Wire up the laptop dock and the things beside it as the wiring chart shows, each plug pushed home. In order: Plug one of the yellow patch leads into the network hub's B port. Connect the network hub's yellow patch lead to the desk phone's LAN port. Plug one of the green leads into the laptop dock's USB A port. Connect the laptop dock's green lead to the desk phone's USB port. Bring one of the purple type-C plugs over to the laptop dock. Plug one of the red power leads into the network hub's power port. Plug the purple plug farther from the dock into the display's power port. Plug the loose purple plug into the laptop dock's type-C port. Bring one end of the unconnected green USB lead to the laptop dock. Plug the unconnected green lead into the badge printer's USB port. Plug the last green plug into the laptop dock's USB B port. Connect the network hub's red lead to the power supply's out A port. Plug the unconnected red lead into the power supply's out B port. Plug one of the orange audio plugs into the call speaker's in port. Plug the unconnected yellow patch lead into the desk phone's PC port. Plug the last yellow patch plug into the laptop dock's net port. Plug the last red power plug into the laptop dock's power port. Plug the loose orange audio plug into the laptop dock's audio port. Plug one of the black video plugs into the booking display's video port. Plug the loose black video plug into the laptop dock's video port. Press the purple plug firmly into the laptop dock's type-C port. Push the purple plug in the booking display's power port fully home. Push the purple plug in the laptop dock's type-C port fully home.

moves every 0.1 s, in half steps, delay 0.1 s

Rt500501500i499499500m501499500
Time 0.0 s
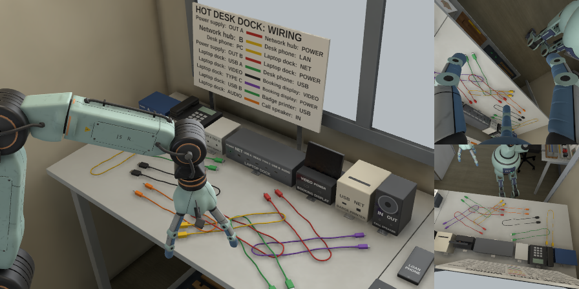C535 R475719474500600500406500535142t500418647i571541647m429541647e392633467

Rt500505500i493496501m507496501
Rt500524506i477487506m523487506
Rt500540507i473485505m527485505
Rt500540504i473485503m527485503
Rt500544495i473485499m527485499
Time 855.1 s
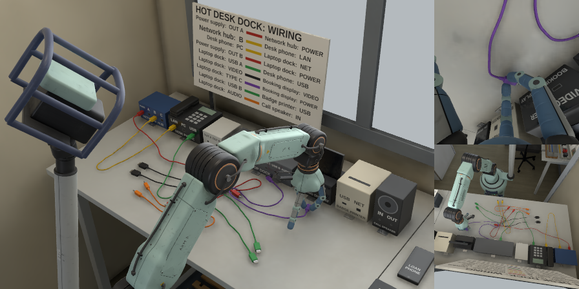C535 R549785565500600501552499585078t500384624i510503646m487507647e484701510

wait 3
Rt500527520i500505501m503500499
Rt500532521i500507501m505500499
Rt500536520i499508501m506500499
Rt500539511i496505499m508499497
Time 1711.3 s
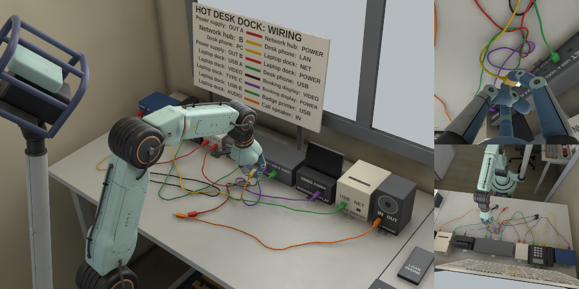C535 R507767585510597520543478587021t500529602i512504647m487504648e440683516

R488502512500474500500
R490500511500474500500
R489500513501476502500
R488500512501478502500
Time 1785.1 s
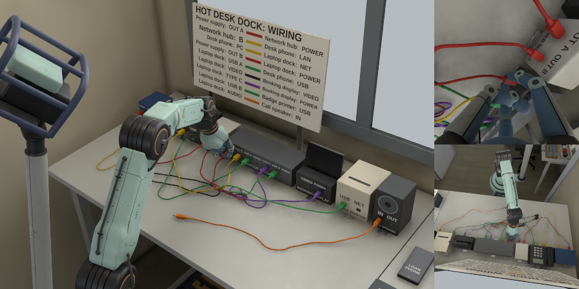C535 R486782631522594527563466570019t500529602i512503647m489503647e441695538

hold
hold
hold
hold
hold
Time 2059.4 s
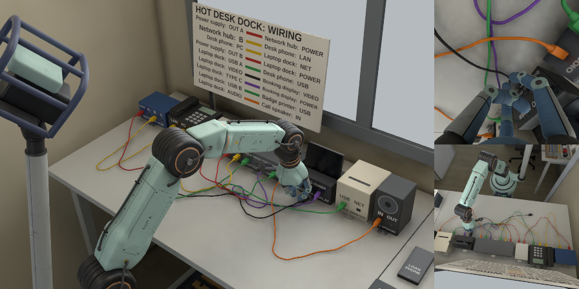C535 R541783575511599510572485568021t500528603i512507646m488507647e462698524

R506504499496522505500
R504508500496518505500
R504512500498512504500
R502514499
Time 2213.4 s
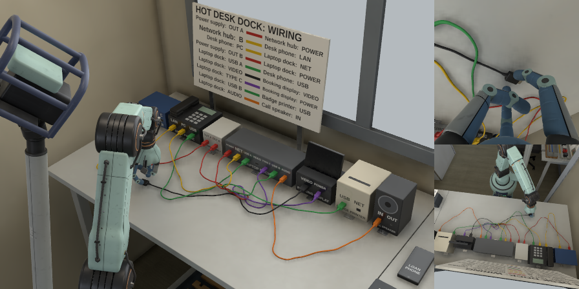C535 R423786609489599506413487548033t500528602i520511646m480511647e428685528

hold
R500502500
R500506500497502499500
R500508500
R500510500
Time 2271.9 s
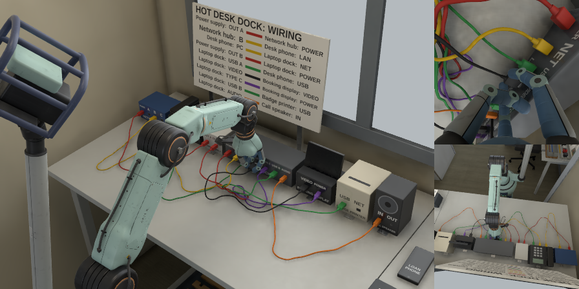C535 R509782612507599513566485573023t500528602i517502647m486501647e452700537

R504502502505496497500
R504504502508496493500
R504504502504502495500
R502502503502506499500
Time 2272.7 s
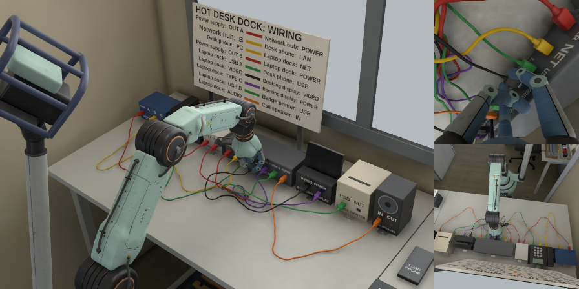C535 R509782612509598516566482573023t500528602i517502648m486501647e452698536

hold
hold
R504500502
hold
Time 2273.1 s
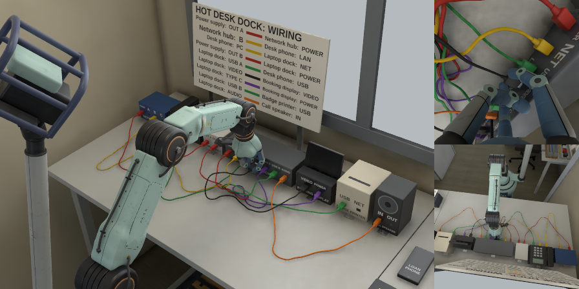C535 R509782612509598516566482573023t500528602i517502648m486501647e452699536

hold
R505500504
R507500505
R507500505
R508500507
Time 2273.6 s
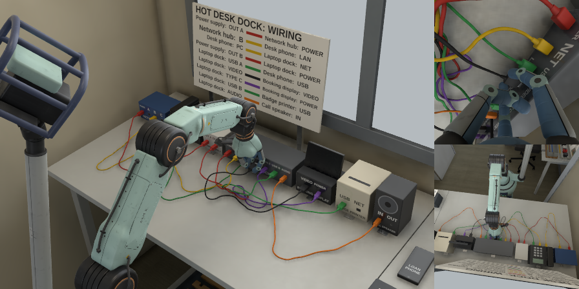C535 R509782612509598516566482573023t500528602i517502647m486501647e452699536

R507500505503500498500
R505502504506500494500
hold
hold
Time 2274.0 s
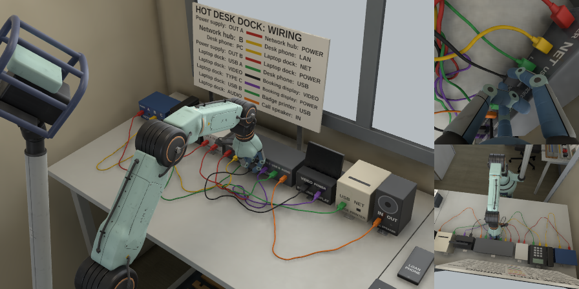C535 R509782612511598518565480573023t500528602i517501647m486500647e451698535

R507500505496500505500
R507498505491500508500
R506500506492500507500
R506500506498500501500
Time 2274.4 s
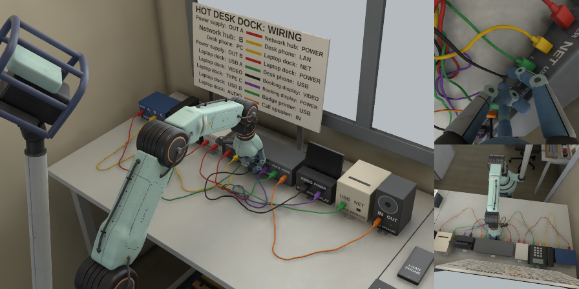C535 R509782612508599515566484573023t500528602i517501647m486500647e453700537

R505504504506500494500
R502504503511500491500
R504504502509500492500
R504502502
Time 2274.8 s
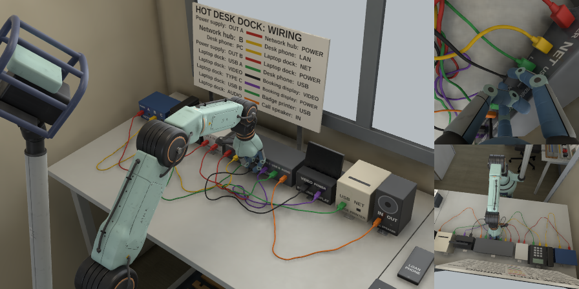C535 R509782612510598517565481573023t500528602i517501647m486500647e452698536

R505500504498496501500
R506500503496494505500
R506500503498496504500
hold
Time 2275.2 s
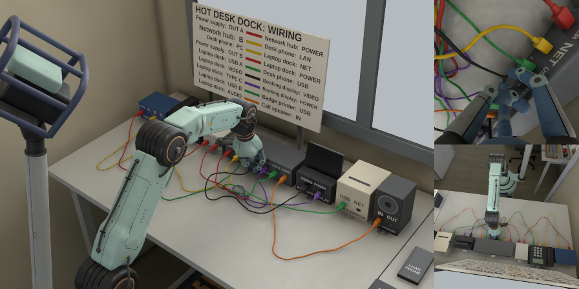C535 R510782612509598517564481575023t500528602i517501647m486500647e452699536

R503500505500508500500
R501500506500514500500
R501500506502510499500
R503500505500504500500
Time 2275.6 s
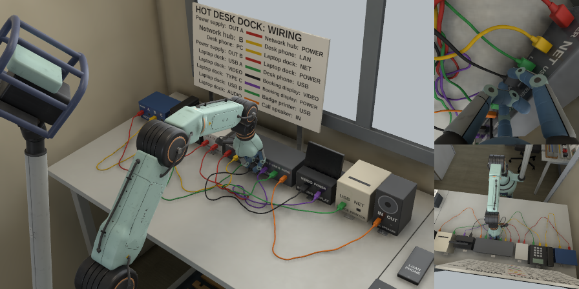C535 R509782612509598516567482572023t500528602i517501647m486500647e452699536

R505500504497498502500
R506500503495494503500
R506500503497494502500
R505502504500498500500
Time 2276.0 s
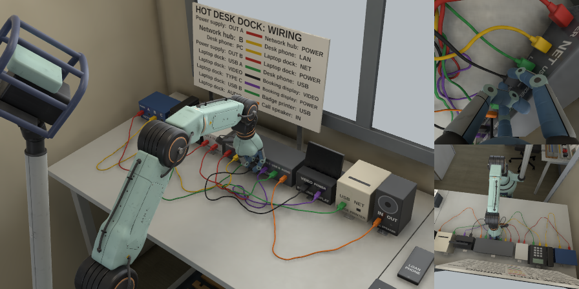C535 R509781612508599514567485573023t500528602i517501647m486500647e453700537

R504504502505498497500
R504504502508498493500
R504502502506502494500
R502500503502504499500
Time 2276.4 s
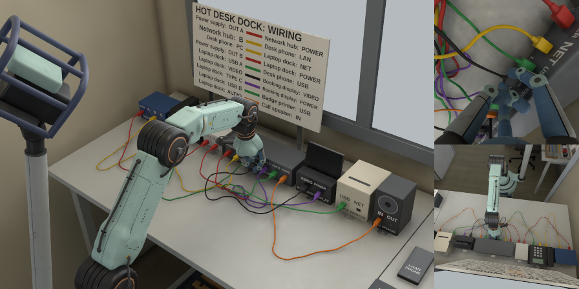C535 R510782612509598516565482574023t500528602i517501647m486500647e452699536

hold
R505502504500500500500
R505502504500498500500
hold
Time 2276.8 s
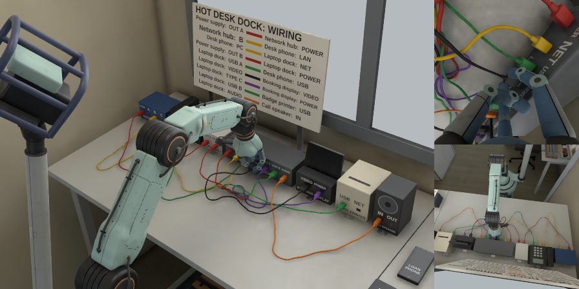C535 R509782612510598516566482573023t500528602i517501647m486500647e452699536

hold
R506500506
R507500505
R507502505503500498500
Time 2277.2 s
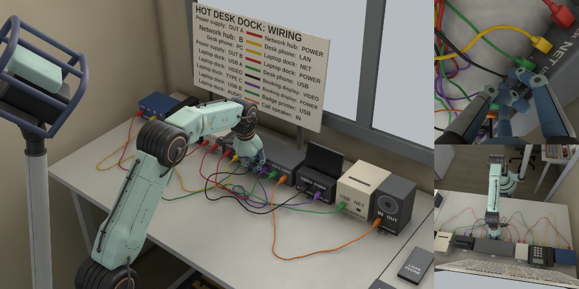C535 R510782612509598516565482573023t500528602i517501647m486500647e452699536

R505504504506500494500
hold
R506500506
R508500507496502505500
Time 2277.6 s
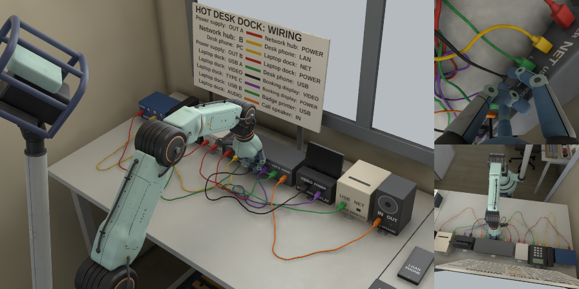C535 R510782612511598518565479573023t500528602i517500647m486500647e451698535

R508498507491502508500
R507500508494500506500
hold
R505502504506500494500
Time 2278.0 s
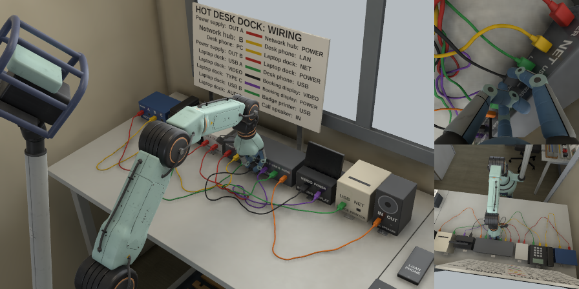C535 R510782613507599514566485574023t500528602i517500647m486499647e453701538

R504504502510500489500
R504504502509500492500
R505502504503500498500
R507500505498496501500
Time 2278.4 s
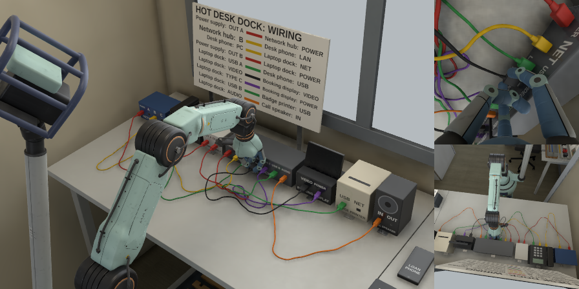C535 R510782612511598518565479573023t500528602i517500647m486499647e451698535

R507500505496494505500
R506500503498496504500
hold
R503500505502508499500
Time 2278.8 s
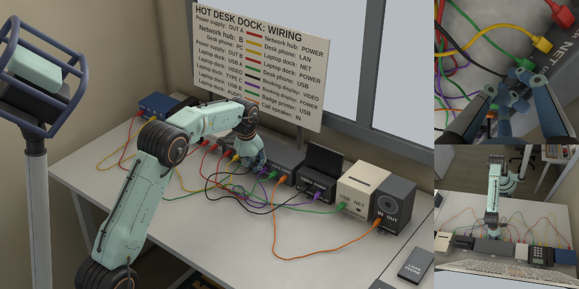C535 R510782612508598516563482575023t500528602i517500647m487499647e453699536

R502502508502514499500
R504502507500510500500
hold
R505500504498498501500
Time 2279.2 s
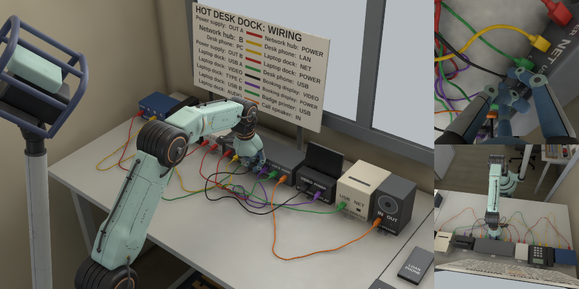C535 R510782613509598516568482571023t500528602i517500647m486499647e452699536

R506500503495494503500
hold
R505502504500498500500
R505502504505498497500
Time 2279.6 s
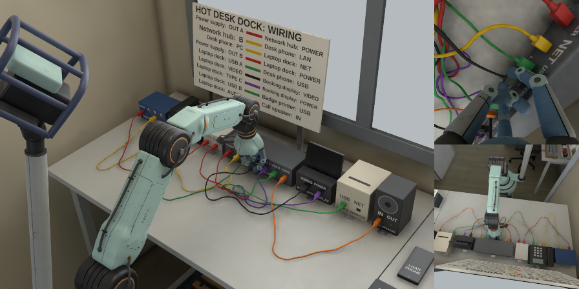C535 R510782613507599513566485573023t500528602i517500647m486499647e453701538

R506504503508498493500
R504502502504500495500
R503502505500504500500
hold
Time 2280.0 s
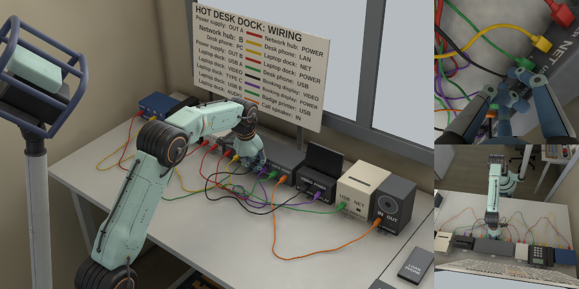C535 R510782612509598517565481574023t500528602i517500647m486499647e452699536

R505500504500500500500
hold
hold
R505502504
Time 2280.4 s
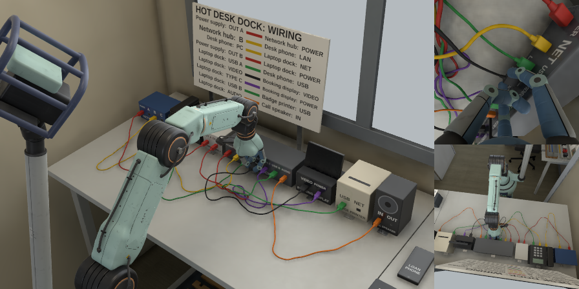C535 R510782613509598516566482573023t500528602i517500647m486499647e452699536

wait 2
R506504506
R506506506502500499500
R506506506504500495500
R505504504506500494500
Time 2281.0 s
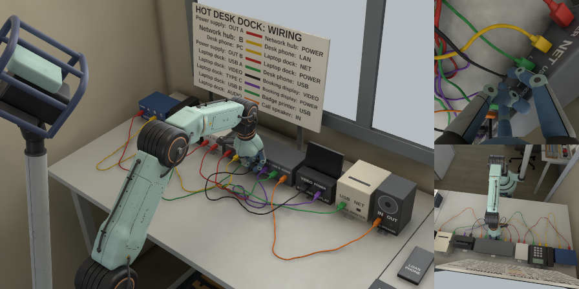C535 R510782613509598516566482573023t500528602i517500647m486499647e453700537

hold
hold
R507502508496500505500
R508500507491500508500
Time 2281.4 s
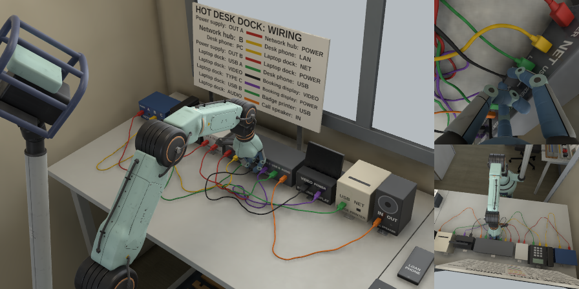C535 R510782613511598518565480573023t500528602i517500647m486499647e452698535

R508500507
hold
R505504504506500494500
R504506502511500491500
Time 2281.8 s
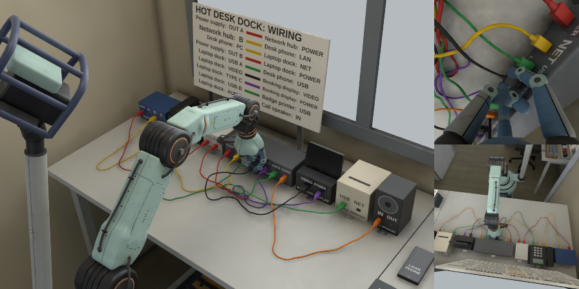C535 R510782613508599514566484574023t500528602i517500647m487499647e453701538

hold
hold
R506502506498496501500
R506500503497494502500
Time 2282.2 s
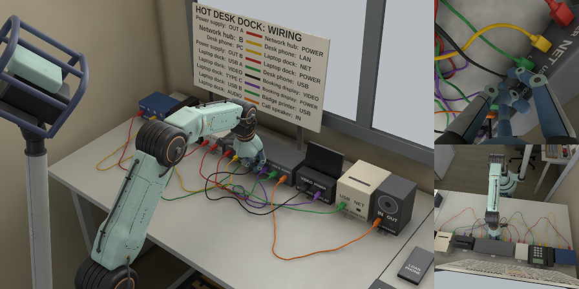C535 R510782613511598518565479573023t500528602i517500647m487499647e452698536

R506502503497496502500
hold
R503502505500508500500
R501502506500514500500
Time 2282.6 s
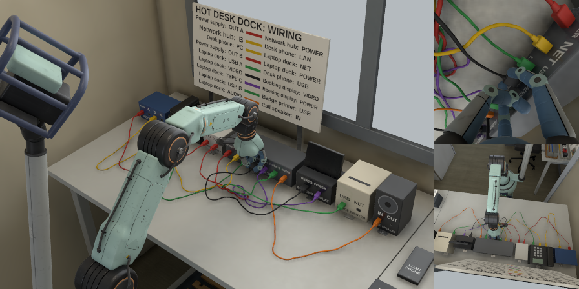C535 R510782613509598516564482575023t500528602i518500647m487499647e453700536

R503504505500510500500
hold
R505502504498498501500
R506500503496494505500
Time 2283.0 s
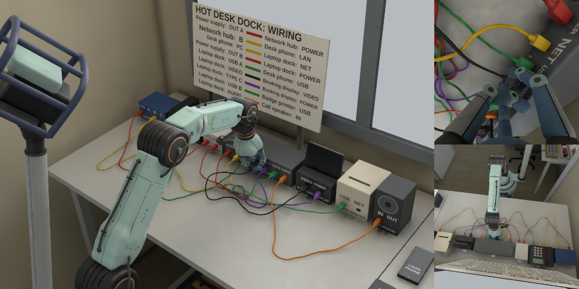C535 R510782613510598515568482571023t500528602i517500647m487499647e452700537

hold
R505502504500498500500
R504502502504496495500
R504504502508496493500
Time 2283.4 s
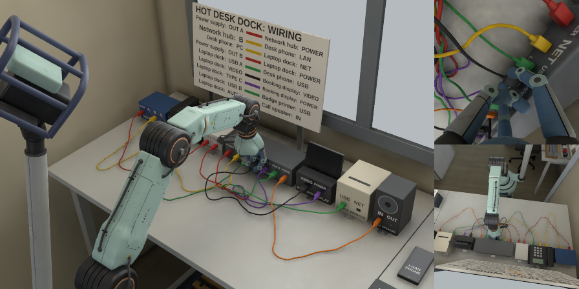C535 R510782613507599514566484574023t500528602i517500647m486499647e454701538

R504504502505502497500
R505502504500506500500
hold
R505502504500500500500
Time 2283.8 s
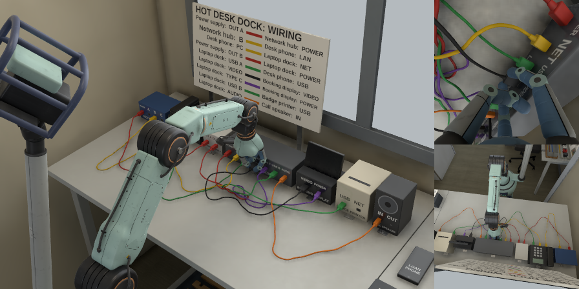C535 R510782613509598516566482573023t500528602i517500647m486499647e453700537

R505504504500498500500
hold
hold
hold
R503502501
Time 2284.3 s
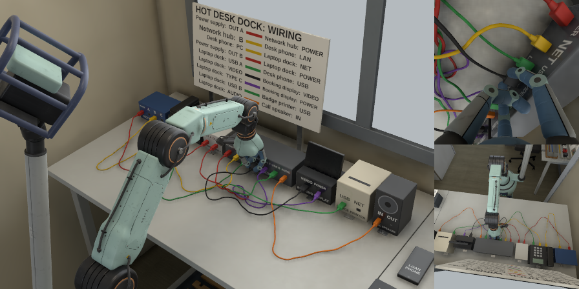C535 R510782613509598516566482573023t500528602i517500647m486499647e453700537

R499502498
R498502497
R498502497
hold
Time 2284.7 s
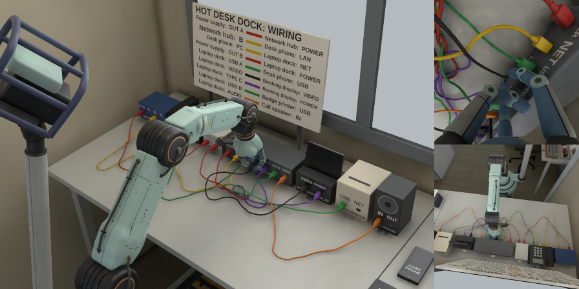C535 R510782612509598516566482573024t500528602i517503648m487502647e452699536

hold
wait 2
Ri505503500m490506500
Ri508505500m488507499
Ri510506500m489506498
